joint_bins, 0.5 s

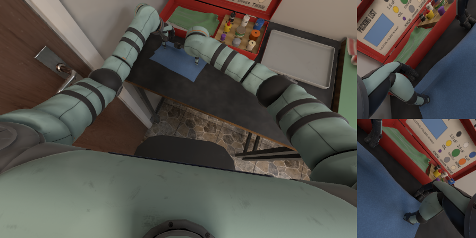R joints 63 12 -57 66 47 -101 116, 583 -19 13, 0 1 -100, 92 -40 -1, 45, tips 12 10 104, 18 68 105, 3 69 105. L joints 53 14 -12 54 48 -70 10, 662 145 13, 0 0 -100, -91 40 0, 50, tips 12 -8 105, 18 -71 106, 3 -71 105. Torso joints 252. Base. Head 8 66. Camera 108 9 549, 29 6 -95, 14 -99 -2

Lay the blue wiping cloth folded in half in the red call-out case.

129 128 128 124 128 132 125 65 128 141 126 128 119 127 128 122 127 133 127 128 118 128 133 124 76 127 117 128 128 138 129 128 139 128 128 128 128 128 128 128
